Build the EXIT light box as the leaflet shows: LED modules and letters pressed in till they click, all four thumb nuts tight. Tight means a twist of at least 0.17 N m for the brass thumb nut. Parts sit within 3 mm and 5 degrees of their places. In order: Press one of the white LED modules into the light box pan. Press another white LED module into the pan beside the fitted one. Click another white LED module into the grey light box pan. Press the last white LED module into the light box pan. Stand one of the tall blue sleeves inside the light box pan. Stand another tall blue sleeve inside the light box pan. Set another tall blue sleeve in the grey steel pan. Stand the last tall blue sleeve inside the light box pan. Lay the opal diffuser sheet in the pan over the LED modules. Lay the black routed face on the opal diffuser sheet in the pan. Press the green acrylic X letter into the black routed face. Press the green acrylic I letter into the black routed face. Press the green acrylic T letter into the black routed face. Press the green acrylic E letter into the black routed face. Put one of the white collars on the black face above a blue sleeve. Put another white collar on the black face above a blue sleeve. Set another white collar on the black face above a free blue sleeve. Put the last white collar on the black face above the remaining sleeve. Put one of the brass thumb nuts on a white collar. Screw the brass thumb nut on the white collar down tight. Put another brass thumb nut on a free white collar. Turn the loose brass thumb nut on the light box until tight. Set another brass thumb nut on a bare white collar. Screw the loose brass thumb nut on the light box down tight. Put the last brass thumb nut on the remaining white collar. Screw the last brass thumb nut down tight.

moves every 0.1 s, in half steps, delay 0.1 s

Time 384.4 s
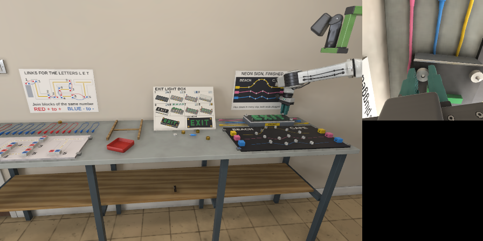C522 R700623605500600500538500408021e663546533

R500506500500500500509
R500502500
hold
hold
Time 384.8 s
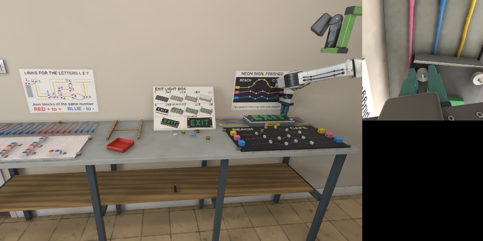C522 R700625605500600500538500408025e664547533

hold
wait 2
R501488498
R500476497
R492460497
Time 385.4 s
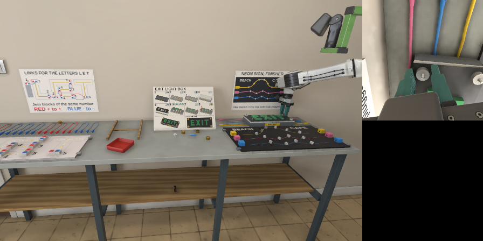C522 R700624605500600500538500408030e664547533

R485452494500500500521
R467456484
R447470471e460478463
R427484462e454482452
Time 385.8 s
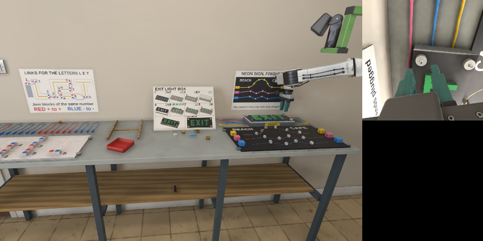C522 R696615603500600500538500407030e659543530

R415494458
R410498454
R408500453
R408500453
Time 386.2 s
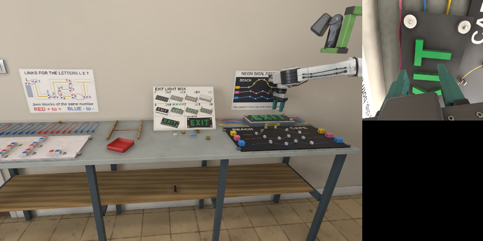C522 R679613594500600500538500407051e650540518

R410500454e467490439
R410500454e471488442
R410498454e475492442
R410500454e478494445
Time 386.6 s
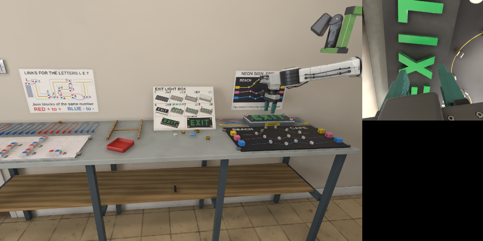C522 R659613584501600500538500407051e643539505

R408500453
R408500453
R410498454
R416498459
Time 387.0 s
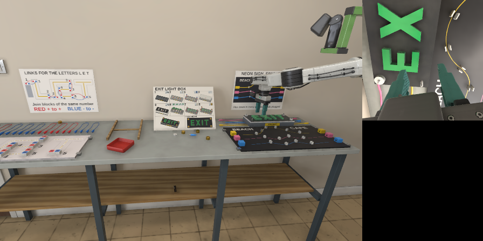C522 R640614574501600500538500407051e639539493

R425498463e492492470
R444500472e495490476
R464500481
R486500492
